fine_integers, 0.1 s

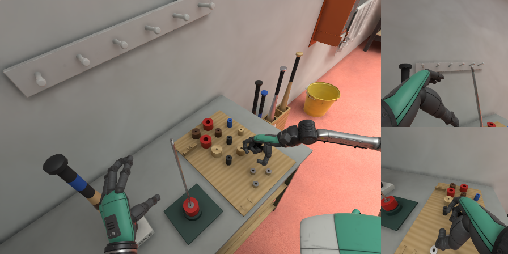R 497 -219 143, 1 55 -84, 100 -3 -1, 26, tips 16 19 106, 16 76 107, 6 44 74, -10 40 66, -22 39 60. L 541 162 412, 55 -71 -44, -66 -5 -75, 96, tips 15 12 123, 21 -106 124, 4 -106 125, -13 -107 122, -28 -104 102. Base. Camera 265 175 839, 57 -35 -75, -63 -77 -11
49708,-21901,14326,-19189,-18664,-5661,2593,1604,1861,10627,1638,7556,10745,644,4352,7422,-966,4035,6622,-2162,3930,5957,54124,16155,41221,-15325,21430,-16467,9600,1503,1200,12308,2111,-10569,12422,396,-10623,12529,-1256,-10690,12155,-2816,-10439,10221,0,0,0

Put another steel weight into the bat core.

48964,-23103,9223,-18852,-18887,-5558,2610,1593,1837,10624,1625,7546,10771,645,4353,7433,-965,4035,6632,-2089,3928,5914,54130,16144,41231,-15325,21426,-16470,9600,1501,1195,12310,2112,-10563,12425,396,-10616,12531,-1257,-10692,12153,-2816,-10436,10223,-1,0,1
